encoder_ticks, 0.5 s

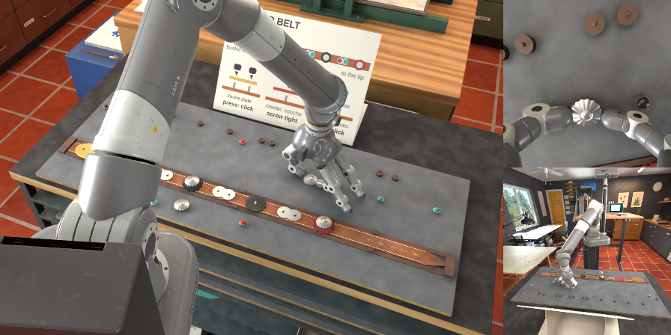R joints 8 53 -36 100 32 49 44, 513 -324 19, 0 0 -100, -58 -81 0, 32, tips 0 -28 158, 30 124 157, 0 27 159, -30 124 157. Torso joints 829. Base. Camera -344 -231 958, 69 5 -73, 7 -100 1
2144,2654,1639,3188,2413,2604,2551,32,0,-28,158,30,124,157,0,27,159,-30,124,157,829,0,0,2048

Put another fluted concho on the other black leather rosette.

2145,2654,1639,3188,2413,2604,2551,13,0,-25,156,30,118,162,0,19,157,-30,120,160,829,0,0,2048
